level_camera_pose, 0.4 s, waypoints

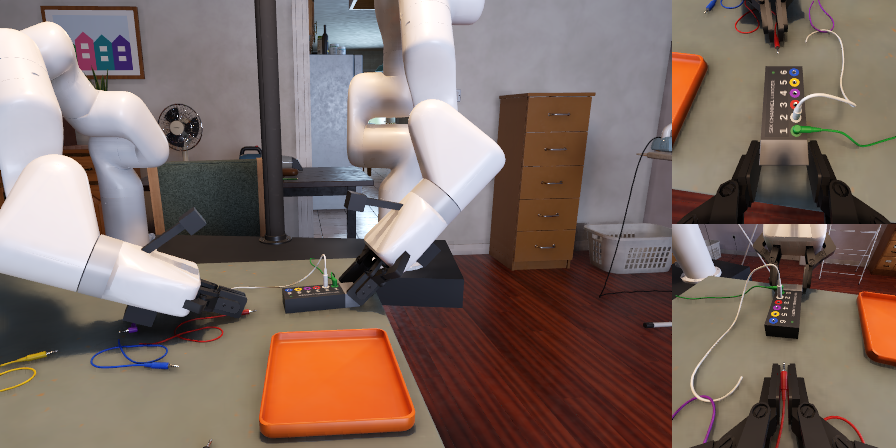R -156 250 574, 85 43 30, 33 0 -94, 6. L 33 243 628, -69 70 -15, -21 0 98, 44. Camera 1074, 0 24 97, 100 1 0
R461562394585543530533500406006 L508561407431570485479500598044

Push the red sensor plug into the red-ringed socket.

R461561394586542530533500406000 L508561407431570485479500598035
